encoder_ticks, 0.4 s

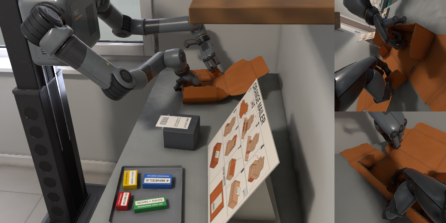R joints 45 1 -73 75 30 -60 67, 447 239 7, -33 18 -93, 89 40 -23, 27, tips 17 16 107, 27 76 109, 6 44 75, -13 40 66. L joints 5 46 -1 93 85 -64 -99, 570 366 58, 54 0 -84, -8 100 -5, 0, tips 17 -38 107, 24 -53 110, 6 -44 66, -13 -41 58. Torso joints 700. Base. Camera 671 -1241 778, -18 85 -50, 98 18 -5
2562,2058,1216,2906,2385,1365,2807,27,17,16,107,27,76,109,6,44,75,-13,40,66,2106,2566,2042,3107,3015,1321,925,0,17,-38,107,24,-53,110,6,-44,66,-13,-41,58,700,0,0,2048

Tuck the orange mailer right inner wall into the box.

2564,2052,1216,2885,2397,1368,2800,30,17,16,107,27,81,112,6,44,74,-13,40,66,1950,2513,2104,3227,3011,1438,774,0,21,-59,94,22,-31,90,6,-45,64,-13,-42,56,700,0,0,2048
